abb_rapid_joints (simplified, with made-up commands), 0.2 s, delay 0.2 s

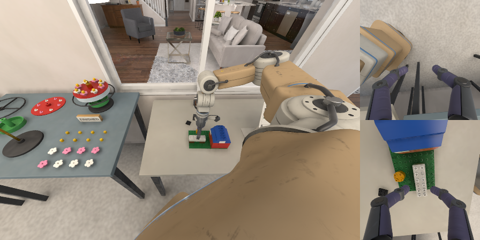R joints 82 65 -100 114 -74 -11 10, 304 -394 92, 0 0 -100, -62 79 0, 43, tips 0 -30 146, 0 30 146. L joints 100 59 -114 130 -74 -8 23, 277 342 133, 0 0 -100, 73 68 0, 51, tips 0 34 146, 0 -33 146. Torso joints 491. Base. Head -42 48. Camera 80 -53 638, 49 -45 -75, -67 -74 0
T_ROB_R: MoveAbsJ [82.1,65.4,-100.2,114.3,-74.3,-11.2,9.6], v10, fine, tool0;
T_ROB_R: g_MoveTo 43.3;
T_ROB_R: Set_thumb [0.0,-30.2,145.9];
T_ROB_R: Set_index [0.0,29.8,146.4];
T_ROB_L: MoveAbsJ [99.6,58.7,-114.4,130.2,-74.0,-7.7,22.7], v10, fine, tool0;
T_ROB_L: g_MoveTo 51.1;
T_ROB_L: Set_thumb [0.0,34.3,146.2];
T_ROB_L: Set_index [0.0,-33.4,146.4];
Set_torso [491.0];
Set_base [0.0,0.0,0.0];
Set_head [-42.1,48.1];

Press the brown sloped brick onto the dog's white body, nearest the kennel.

T_ROB_R: MoveAbsJ [96.4,77.9,-107.4,124.5,-78.7,-6.1,37.3], v300, fine, tool0;
T_ROB_R: g_MoveTo 43.1;
T_ROB_R: Set_thumb [0.0,-30.1,146.2];
T_ROB_R: Set_index [0.0,29.5,146.8];
T_ROB_L: MoveAbsJ [99.2,58.7,-114.5,130.0,-73.8,-8.0,22.5], v10, fine, tool0;
T_ROB_L: g_MoveTo 51.7;
T_ROB_L: Set_thumb [0.0,33.7,145.4];
T_ROB_L: Set_index [0.0,-33.0,146.2];
Set_torso [492.8];
Set_base [0.1,0.2,0.0];
